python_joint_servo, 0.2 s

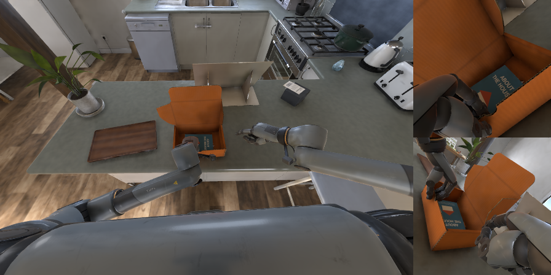R joints -17 94 -25 138 36 -9 28, 417 -215 138, 18 18 -97, 68 69 26, 0, tips 35 78 94, 30 110 120, 6 41 64, -13 38 60. L joints 14 33 -64 124 -9 -86 73, 415 32 67, 0 -1 -100, -100 0 0, 0, tips 16 -39 124, 24 -56 124, 6 -56 124, -13 -56 121. Torso joints 811. Base. Head -4 57. Camera 120 -4 652, 54 -4 -84, -7 -100 0
right.servo_j([-0.289, 1.649, -0.437, 2.403, 0.621, -0.155, 0.490])
right.gripper.move(0.000)
right.move_thumb(0.035, 0.078, 0.094)
right.move_index(0.030, 0.110, 0.120)
right.move_middle(0.006, 0.041, 0.064)
right.move_ring(-0.013, 0.038, 0.060)
left.servo_j([0.242, 0.582, -1.118, 2.161, -0.152, -1.503, 1.271])
left.gripper.move(0.000)
left.move_thumb(0.016, -0.039, 0.124)
left.move_index(0.024, -0.056, 0.124)
left.move_middle(0.006, -0.056, 0.124)
left.move_ring(-0.013, -0.056, 0.121)
torso.move(0.811)
base.move(0.000, 0.000, 0.000)
head.move(-0.065, 1.000)

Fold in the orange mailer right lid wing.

right.servo_j([-0.293, 1.649, -0.433, 2.404, 0.620, -0.155, 0.491])
right.move_index(0.030, 0.111, 0.120)
right.move_middle(0.006, 0.040, 0.064)
right.move_ring(-0.013, 0.037, 0.060)
left.servo_j([0.250, 0.574, -1.106, 2.186, -0.141, -1.537, 1.259])
left.gripper.move(0.002)
left.move_thumb(0.016, -0.038, 0.124)
left.move_index(0.024, -0.058, 0.124)
left.move_middle(0.006, -0.058, 0.124)
left.move_ring(-0.013, -0.058, 0.121)
